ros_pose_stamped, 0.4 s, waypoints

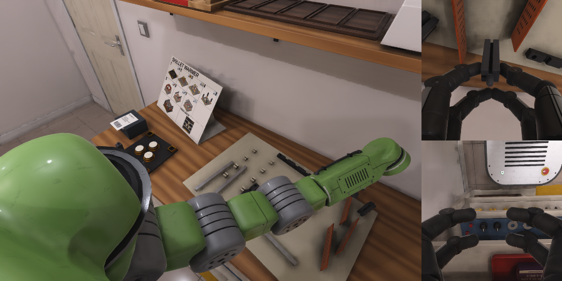R 173 -191 767, 0 0 -100, 0 100 0, 34, tips 19 -25 130, 18 25 131, -18 25 131, -18 -25 130. L 713 -71 981, 39 6 -92, -15 99 0, 15, tips 18 14 146, 18 -17 147, -18 -5 143, -18 5 143. Base. Head 39 46. Camera 95 50 1599, 54 44 -72, 63 -77 0
right_pose: {position: {x: 0.1727, y: -0.1912, z: 0.7673}, orientation: {x: -0.001, y: 1.000, z: -0.001, w: 0.002}}
right_gripper: {position: 0.0336}
right_thumb: {thumb_x: 0.0188, thumb_y: -0.0248, thumb_z: 0.1304}
right_index: {index_x: 0.0184, index_y: 0.0247, index_z: 0.1306}
right_middle: {middle_x: -0.0184, middle_y: 0.0250, middle_z: 0.1309}
right_ring: {ring_x: -0.0184, ring_y: -0.0248, ring_z: 0.1304}
left_pose: {position: {x: 0.7129, y: -0.0711, z: 0.9814}, orientation: {x: -0.076, y: 0.977, z: 0.015, w: 0.199}}
left_gripper: {position: 0.0151}
left_thumb: {thumb_x: 0.0185, thumb_y: 0.0136, thumb_z: 0.1464}
left_index: {index_x: 0.0184, index_y: -0.0174, index_z: 0.1465}
left_middle: {middle_x: -0.0184, middle_y: -0.0047, middle_z: 0.1427}
left_ring: {ring_x: -0.0184, ring_y: 0.0051, ring_z: 0.1426}
base: {forward: 0.0000, left: 0.0000, turn_left: 0.000}
head: {pan: 0.684, tilt: 0.800}

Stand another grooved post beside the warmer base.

right_pose: {position: {x: 0.1729, y: -0.1911, z: 0.7673}, orientation: {x: -0.001, y: 1.000, z: -0.001, w: 0.002}}
right_index: {index_x: 0.0184, index_y: 0.0247, index_z: 0.1307}
right_ring: {ring_x: -0.0184, ring_y: -0.0247, ring_z: 0.1304}
left_pose: {position: {x: 0.7155, y: -0.0612, z: 1.0139}, orientation: {x: -0.067, y: 0.978, z: 0.013, w: 0.198}}
left_gripper: {position: 0.0004}
left_thumb: {thumb_x: 0.0184, thumb_y: -0.0136, thumb_z: 0.1317}
left_index: {index_x: 0.0184, index_y: 0.0216, index_z: 0.1241}
left_middle: {middle_x: -0.0184, middle_y: 0.0217, middle_z: 0.1252}
left_ring: {ring_x: -0.0184, ring_y: -0.0209, ring_z: 0.1255}
base: {forward: 0.0000, left: -0.0001, turn_left: 0.000}
head: {pan: 0.682, tilt: 0.800}
